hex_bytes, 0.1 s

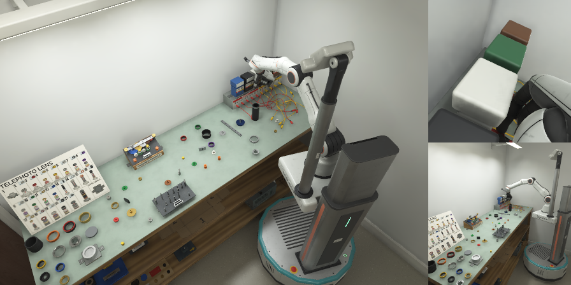R 237 1183 1670, -24 96 11, 81 14 57, 0, tips 24 54 154, 26 78 156, 9 64 89, -14 61 80, -31 59 73. Base. Camera 2110, -5 72 69, 100 7 0

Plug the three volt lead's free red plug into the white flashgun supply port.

8147FF8067FE812801FFF800800800800800800800800800800800800800800800800800800
